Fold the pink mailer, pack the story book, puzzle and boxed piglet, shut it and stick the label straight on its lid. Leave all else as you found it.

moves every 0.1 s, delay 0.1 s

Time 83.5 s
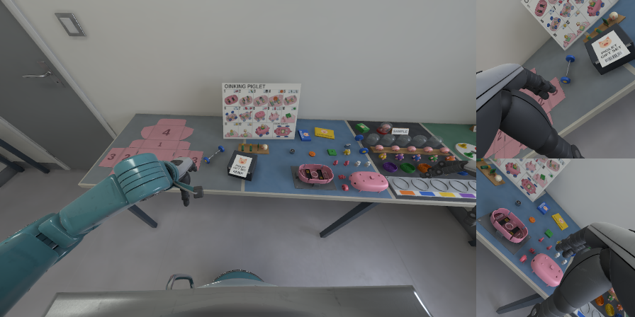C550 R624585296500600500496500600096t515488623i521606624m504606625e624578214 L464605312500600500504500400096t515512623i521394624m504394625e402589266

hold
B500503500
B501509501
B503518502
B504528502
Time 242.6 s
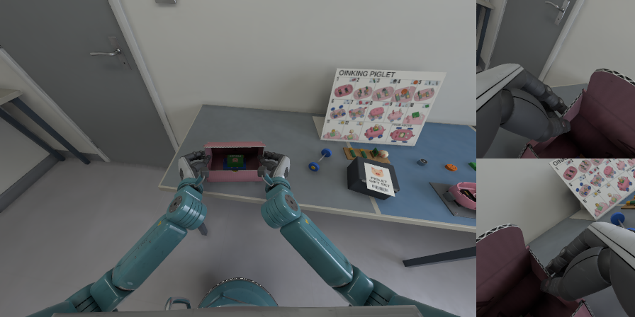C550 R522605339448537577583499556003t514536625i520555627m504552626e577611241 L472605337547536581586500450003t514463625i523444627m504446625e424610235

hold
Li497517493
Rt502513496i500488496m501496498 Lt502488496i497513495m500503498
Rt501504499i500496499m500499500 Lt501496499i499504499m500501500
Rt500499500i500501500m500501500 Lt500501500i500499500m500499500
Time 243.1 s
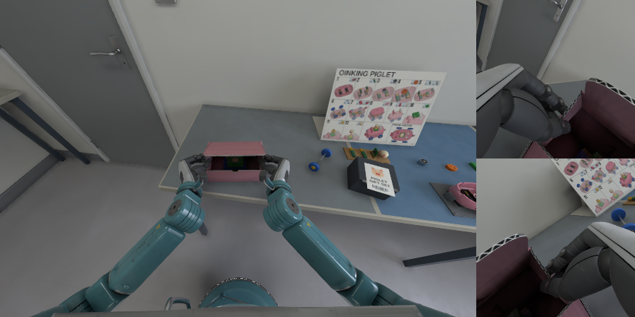C550 R522606339447537576582500557004t514535625i521555627m504552626e577611241 L472606337548536580586500449004t514464625i523444627m504446625e423610235

Rt500499500i499502500m500502500 Lt500501500i500499500m500498500
Rt500499500i499502500m500503500 Lt500502500i500499500m500497500
Rt500499499i499503500m500503500 Li500499499m500497500
Rt500496499i499510500m500508500 Lt500505500i500495499m500494500
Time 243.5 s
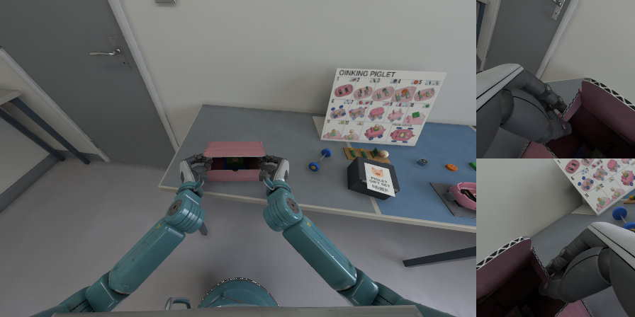C550 R521606339446537575581500558008t514532625i520556627m504554625e577611241 L473606337549537579585500448009t514466625i524440627m504443625e423610235

Rt500491499i500515498m500513500 Lt500510500i499489498m500490500
Rt500486499i501520495m500517499 L501502500t500514499i499484497m500485500
Rt501491500i502517494m500519499 Lt501517499i499480496m500487500
Rt501498500i501507499m500516499 Lt501518499i498484499m500482500
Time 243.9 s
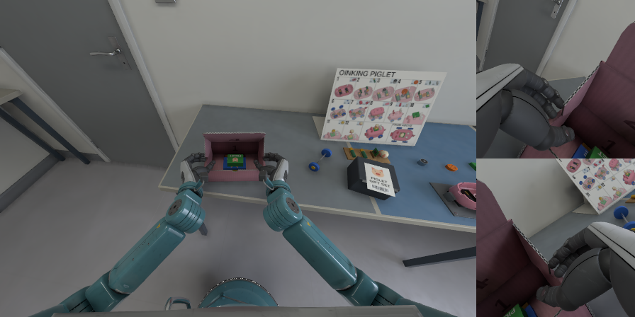C550 R521606339446538575581500559033t514522624i520573624m504567624e577611241 L473607337549537579585500447032t514476625i523427625m504432625e423610236

Ri501497502m500507500 Lt500518500i498486501m500478500
Rt500502500i500493503m500497501 Lt500518500i499488502m500479500
Rm500493501 Lt500514500i500489501m500485500
Rm500494501 Lt500508500
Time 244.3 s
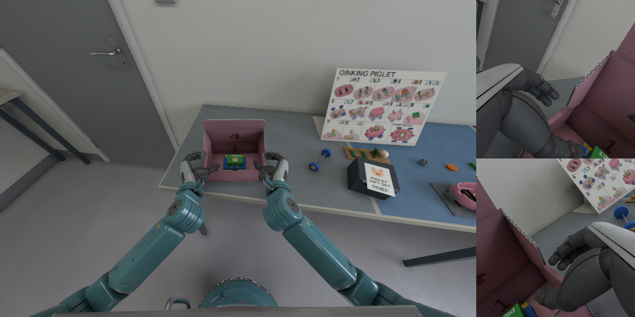C550 R521607339445538575581500559037t515522624i521572625m504575625e577611241 L473607337549537579585500447079t515500624i521406625m504405625e423610235

hold
hold
hold
R501499498 L499498498
R504491486501498497500 L492488485497503498500
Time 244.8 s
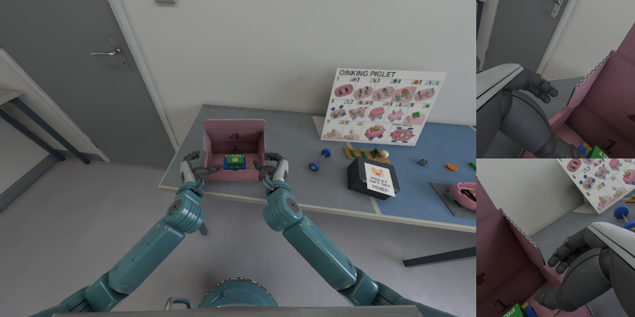C550 R521606339445538575581500559035t515522624i521572625m504572625e577611241 L473606337549537579585500447085t515504624i521403625m504403625e423610235

R506481474502496494500 L483480473493506494500
R498471471503493489500e515497495 L472482478488510490500e453483493
R487466478504490484500e509496510 L464490494485513487500e439470504
R477463489505488480500e499496525 L462496509483515485500
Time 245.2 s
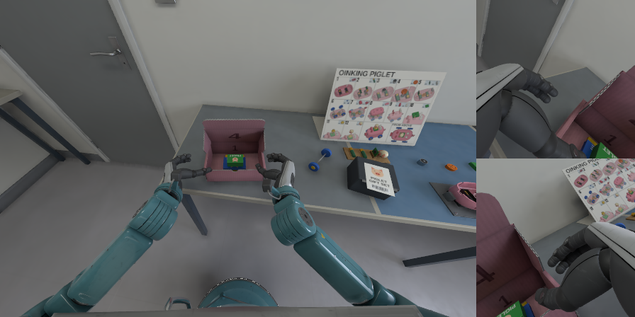C550 R520596328444543571574486566035t515522624i521571625m504572625e582610240 L463600329564541565576480438086t515504624i521403625m504403625e405603233

R472461497505487479500e490496536 L465499517482516484500
R470461500505487478500e485493542 L477501526481515484500
R469461502505486478500e482489546 L489503533481515484500
R469461503505486478500e480485548 L501504539481515484500
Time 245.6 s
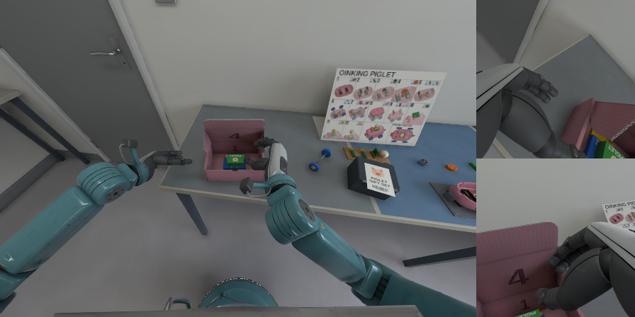C550 R509582327447553566554462575035t515522624i521571625m504572625e579608252 L454600336583538541556451433086t515504624i521403625m504403625e389589239

R469462503505486478500e478481548 L508505543482515484500
R469464505505487479500e479476547 L513505544482515484500
R469469508505487479500 L515506542483514485500
R473477513504488482500 L514504536485512487500
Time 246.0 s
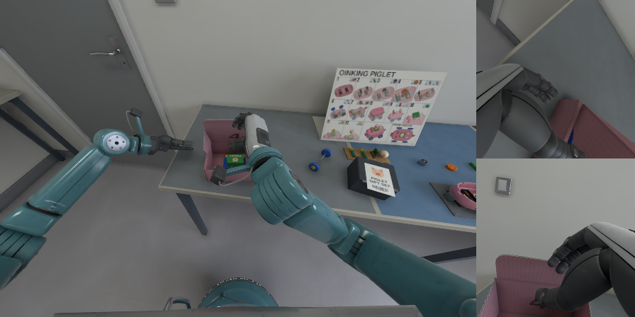C550 R496566328453564561524443579035t515522624i521571625m504572625e569600272 L457601353596523514526424440086t515504624i521403625m504403625e392583259

R478486517504490485500 L511505530488510489500
R481490519503492487500 L509505527489509491500
R486493514502494491500 L507504519492507493500
R494497507501497496500
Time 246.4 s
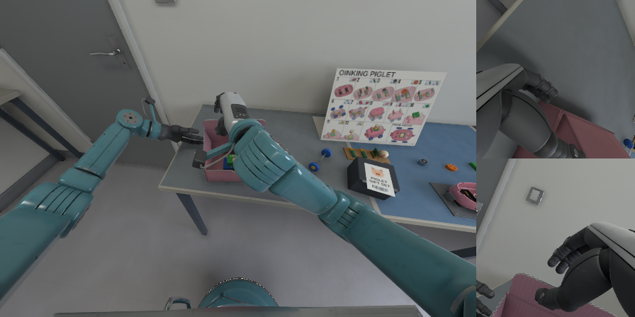C550 R487560335460571558500436577035t515522624i521571625m504572625e563590284 L461602365600507495504413452086t515504624i521403625m504403625e409578279

L500501501
hold
hold
hold
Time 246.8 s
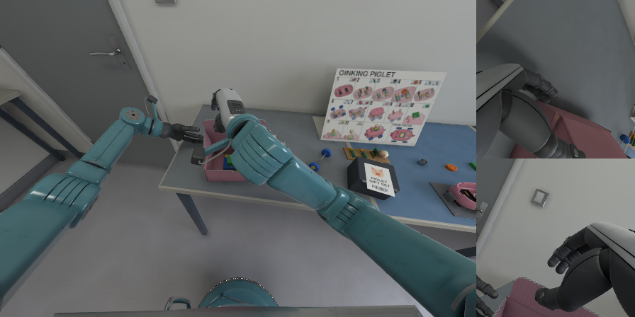C550 R486560336461571558497436577035t515522624i521571625m504572625e563589286 L462602366600505494502412453086t515504624i521403625m504403625e412576283

R498505503t500502500i500496500m500497500 L509501500
R496509506501500500500t500504500i500495500m500495500 L519501500
R495512508t500504500i500495500m500495500 L524501500
R495512508t500504500i500495500m500495500 L524500500
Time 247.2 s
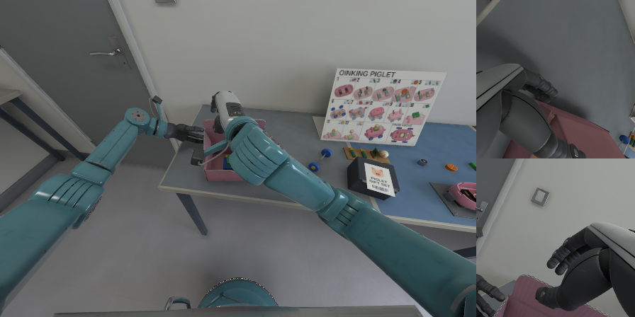C550 R485563338461571559497435576027t515525624i521567625m504567625e563590285 L468603366600506494502412453086t515504624i521403625m504403625e415577283

R494512507t500504500i500495500m500495500 L523500501
R494511507t500504500i500494500m500495500e501501499 L523500501501501500500
R495511507501500500500t500505500i500494500m500495500e501501500 L524499500
R496510508t500505500i500494500m500495500e501502499 L522500500
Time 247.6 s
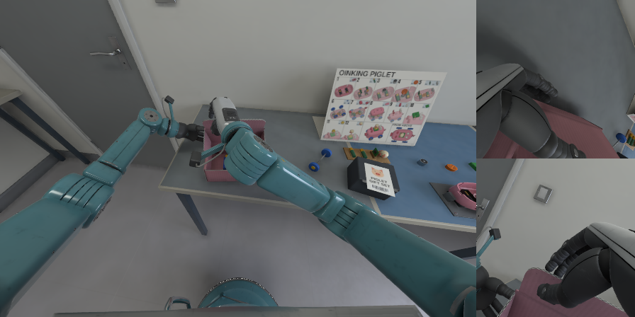C550 R482568341461570559497435576017t515529624i521561626m504562625e563590284 L478602366600506493502412452086t515504624i521403625m504403625e419578285

R497507505t500504500i500494500m500495500e500502498 L514500500499500500500
Rt500505500i500494500m500495500e500500499 L505499500498499500500
Rt500505500i500494500m500495500 L500500498498499500500
Rt500505500i500498499m500495500 L499500498498500500500
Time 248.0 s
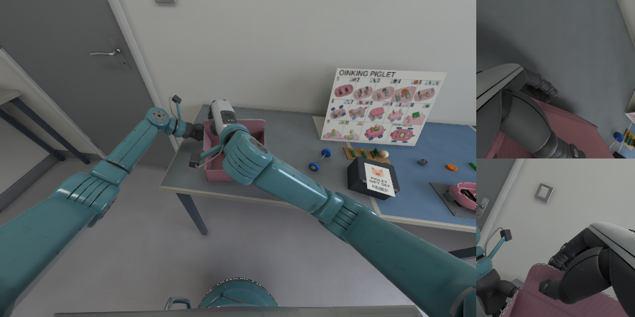C550 R482570342461570559497435576007t515534625i521555626m504556625e563591284 L482602366600506494502411454086t515504624i521403625m504403625e421578285

Rt500505500m500495500 L499500499498500500500
Rt500505500 L500500499498499500500
Rt500507497i500493498m500498498 L500500499498499500500
R500501499501500500500t502521491i499484494m501493496 L500500499
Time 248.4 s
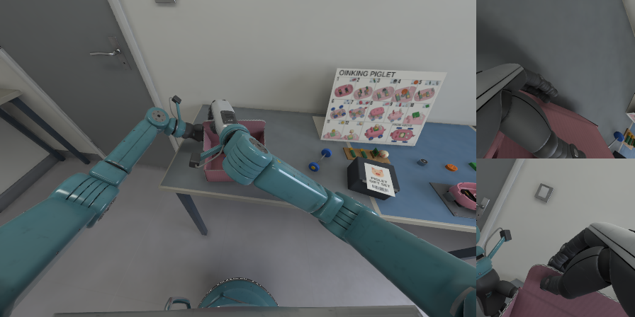C550 R481570342461570559497435576000t516538625i521554625m504553626e563591284 L482602366600505495503410456086t515504624i521403625m504403625e420578285

R500503498508500500500t504533482i498475488m501488493 L500500499499500499500
R500505495515500500500t505536480i497474486m501487493 L500500499499500499500
R500506493519500500500 L500500500499500500500
R500507493520500501500i497473486e512512485 L500500500
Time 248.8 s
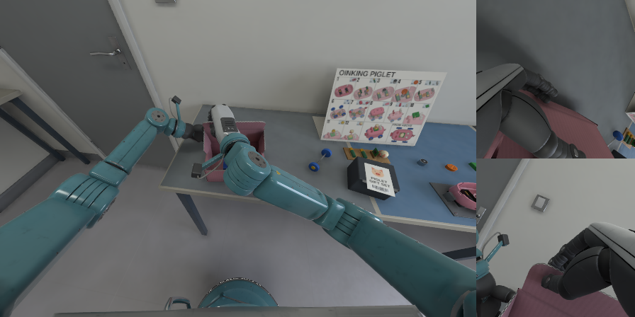C550 R482571341460558571498422563000t516541624i521553625m505552625e567595279 L481602365600505495502409458086t515504624i521403625m504403625e420578285

R500508493520500501500e512511486
R500510493519500500500t504534481i497473485e510510486
R500511493519500500500e508509486
R500512493520501500500e506507488 L500500500501500500500
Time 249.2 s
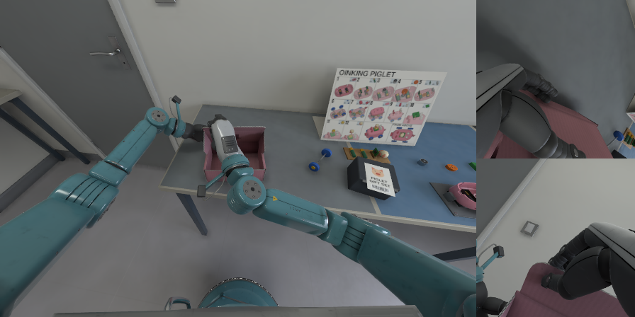C550 R482573338460539583499409542000t516541624i522553626m505551625e570598275 L482602365600505495502409458086t515504624i521403625m504403625e420578285

R500514494520501500500 L500500499
R500515494520500500500 L500500499501500500500
R500517495520500499500 L500500500501500500500
R500517496519500499500 L500501500501501500500
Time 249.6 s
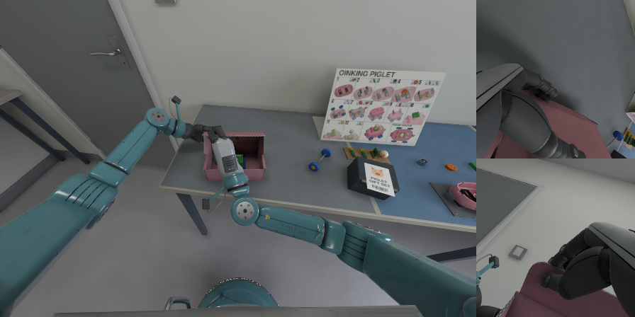C550 R482577335460513590500401514000t517541623i522553626m505551625e572600271 L482602365600505495502410456086t515504624i521403625m505401625e420579285

R501511498512500500500 Lm499502500
R501506501 Lm498502500
Lm498502500
hold
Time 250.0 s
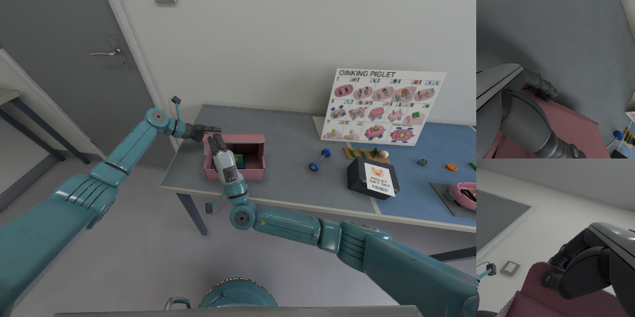C550 R482580333459500591500400500000t517541623i522553626m505552625e572600271 L482602365600505494502411455086t515504624i521403625m505401625e420579285

R501503503t503531484i497474487 Lm498503500
R501511502t502524489i497479490m500491495 L500501498500500500500
R501520501498501500500t501520491i498481492m500492496 L500501498501500501500m498503500
R501525503495501499500t500516493i498483492m500493496 L500501498501501501500
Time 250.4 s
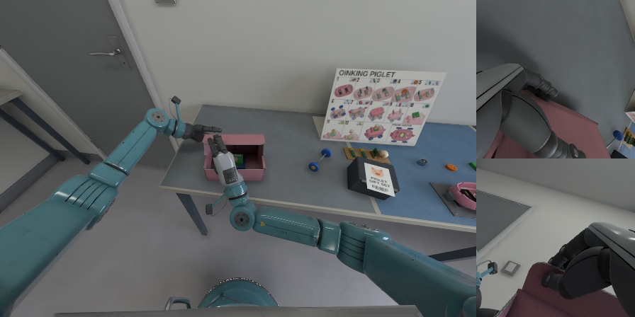C550 R482583333459500591501400500000t516541623i521553626m504553626e571601271 L482602365600505494502411454086t515504624i521403625m505401625e419579284

R501524506493501499500t500515494i498485493 L500501497501501500500m497504500
R502517506t502515495i500487495m500493497
Rt503516494i501491496 Lm497505500
R502507506497500500500t503516494m500492497 L500502499
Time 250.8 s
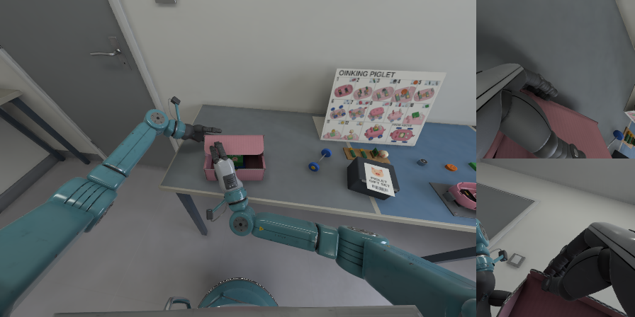C550 R481589333459504591500400504000t514538624i521551625m504555626e571602269 L482602365600505494502412452087t515504624i521403625m505400625e419580284

Rt503515495i499492497 Lm497507501
Rt503514495 Lm497507501
R501505506497501499500t502510497i499494498m501493498 Lm497507501
R501508503495502499500t501504499i500498499m500497499 L501502499501502501500m497508500
R501511501492502500500t500499500i501500500m500501500 L502502500504503501500m496508500
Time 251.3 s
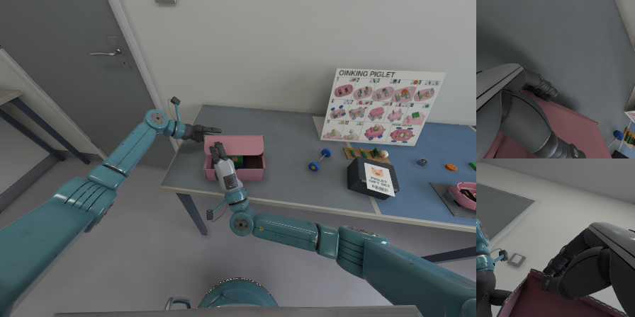C550 R481589333459505591500400505001t514538624i521551626m503556626e571602269 L481602365600505494502412452087t515504624i521403625m505401625e419580284

R500512501488502500500t500499500i501501500 L502502499504503501500
R501511503485501500500t500499499i501501499m500500499 L501501498503502501500
R501511503484500500500t501500500i500501499m500498499 L501501497503501501500m498506500
R501512503484500500500t501498499i500506499m500499498e502502495 L501501497504501500500
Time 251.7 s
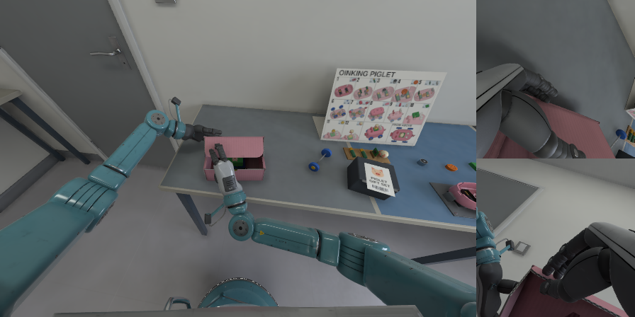C550 R481593331461519590500402520013t513532625i522554626m503566628e571604265 L482603365599508491502416445085t515504624i521403625m503403625e419581283

R500513502484501500500t502493499i499513500m500501497 L501502496505502500500m499506500
R500514502484501500500t502489498i499516500m501504496 L501502496506503501500
R501512502485500500500t502489498m501503496 L501502495507503501500
R501511501486500500500t500495500i500506500 L501502495508502501500m499505500
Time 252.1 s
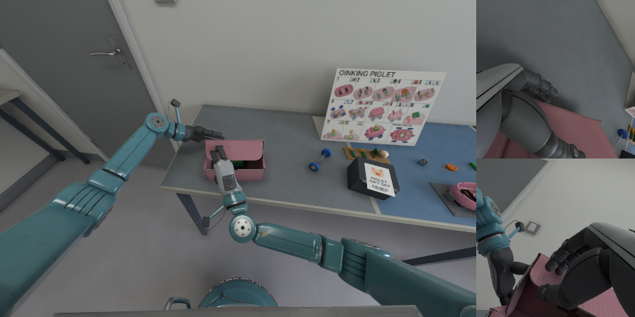C550 R481598331461537584499408540032t515523624i521568625m504572625e572605262 L482603363599510489501422437085t515504624i521403625m503404625e418582281

R501511501487500500500t500501500 L501503495509502501500
R501511500487501500500t500503501m500499500 L501503495510502502500
R501511500488501500500m500499501 L501504494512502502500m500504500
R501512499488500500500m499499502 L500504493514503502500
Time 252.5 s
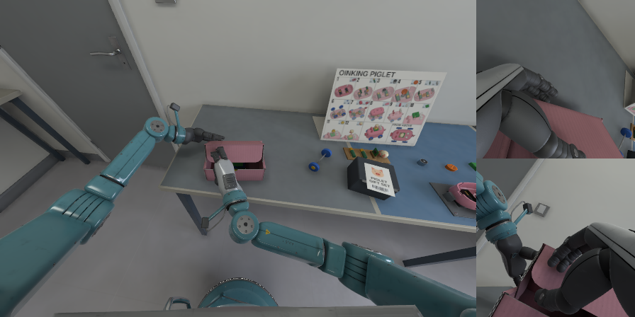C550 R481601330461550578499415553036t515521624i521571625m505573623e571606260 L482604362598514489501431428085t515504624i521403625m503404625e416585278

R500511497490500500500 L500505493516503502500m500503501
R500509496491500500500m499500502 L501506493518502502500
R501507496493501500500m499501502e500500500 L501507493519502502500
R501506494494501500500 L501508493519502503500t496501500
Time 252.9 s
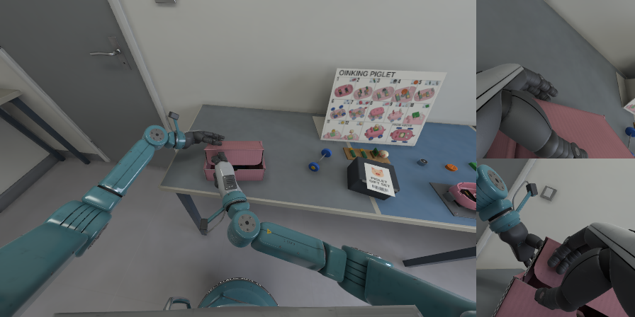C550 R481606328461560570498424565033t516522624i521571625m504569624e571607259 L482605360598519490501450414084t518503625i521403625m504404626e415589273

R501503491496500500500m500505503 L501510494519502503500t493501500m500502500
R501498487497500500500 L502511494519501503500t491502499
R501493483m500504501 L501510495518500502500t490501499m500500499
R503489481m500500499 L501509496518500501500t490501499m500499499
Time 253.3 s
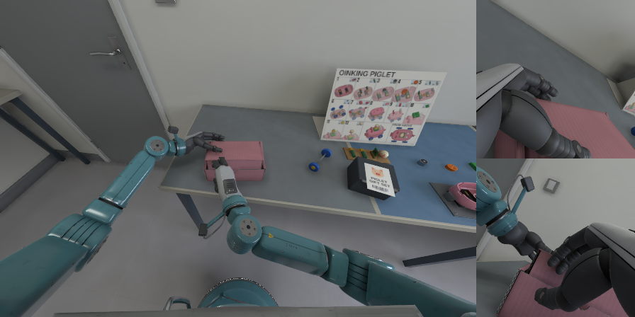C550 R482607322462564566499428569035t516522625i521571625m504572627e571608256 L482609358596526495501478403084t518503625i521403625m504406626e416595266

R505486481 L500509497517500501500
R507486483e505501496 L500508497515500501500m500498500
R505490490 L500506498510500501500
Lt492501499m500498500
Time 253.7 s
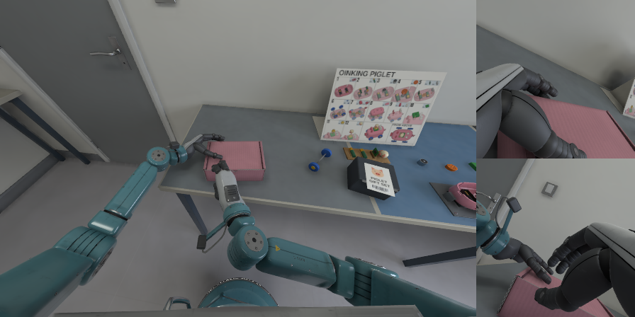C550 R484602315462564566499428569035t516522624i521571625m504572626e573609254 L482611357596528500501498400084t517503625i521403625m504404625e418599263

R500500500 L501505499
Lt488501498
L501502499
L500492500t487501498
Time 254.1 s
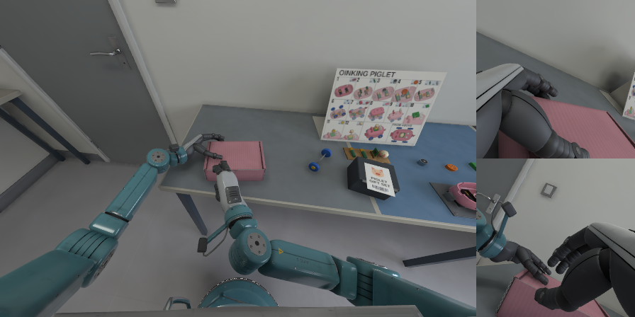C550 R485601314462564566499428569035t516522624i521571625m504572626e573608254 L482611357596528501501500400085t519504624i521403625m504403625e419599262

L498479501t487501499
L496471502501501500500e486490506
L496468502t503500501
L496468502t508499501
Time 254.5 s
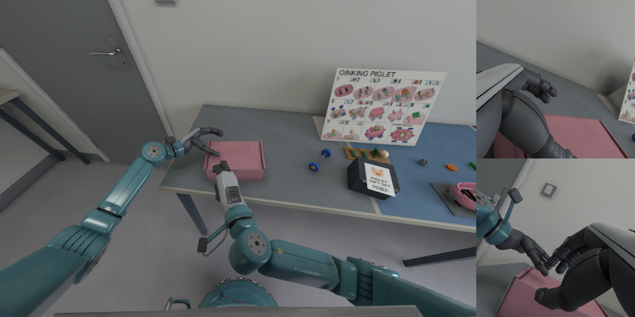C550 R485601314462565566499428569035t516522624i521571625m504572626e573608254 L481600357596529500500501400087t506505623i521403625m504403625e414595264

L497471502t508499501
L498481502t505499501
hold
hold
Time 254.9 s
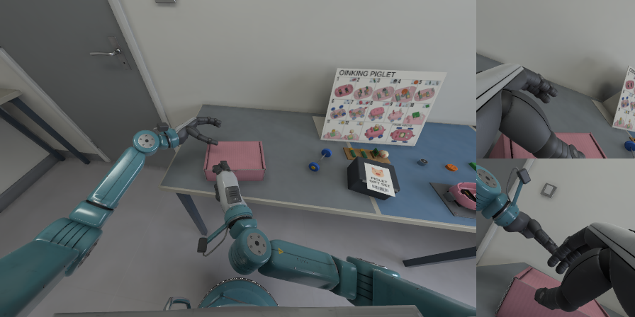C550 R485601314462564566499428569035t516522624i521571625m504572626e573608254 L480592358596529500500501400086t514504624i521403625m504403625e411593266

hold
B500500499
B499502491
B496507477
B494513461
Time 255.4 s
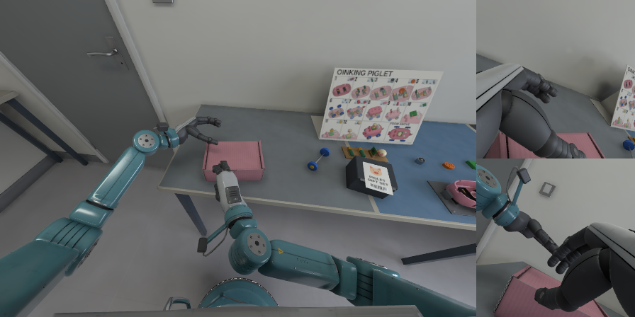C550 R485601314462565566499428570035t516522624i521571625m504572626e573608254 L480592358596529500500501400085t515503625i521403625m504403625e411593265

B492517448
L499500500 B491520439
B490521433
B490522432
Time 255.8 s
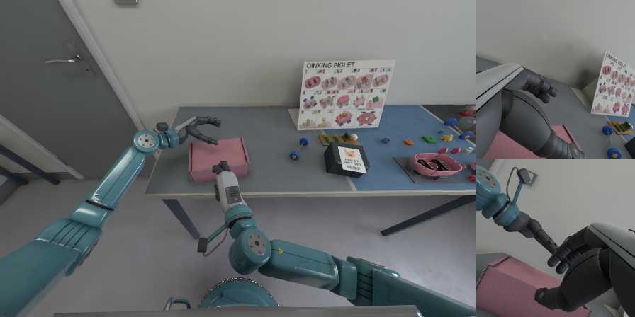C550 R485601314462565566499428570035t516522624i521571625m504572626e573608256 L480592358596529500500501400085t515503625i521403625m504403625e411593264

B490521435
B491518443
B493514454
B496510469
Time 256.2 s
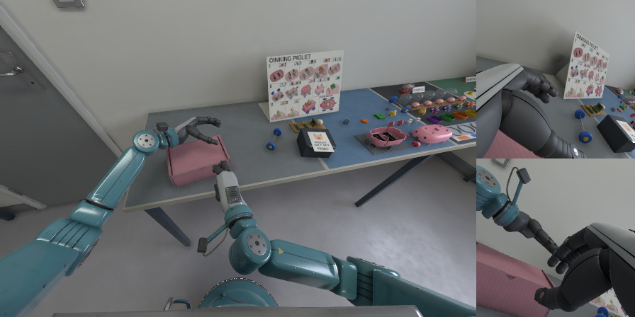C550 R485601314462565566499428569035t516522624i521571625m504572626e573608256 L480592358596528500500501400085t515503625i521403625m504403625e411593265

B498505485
hold
hold
hold
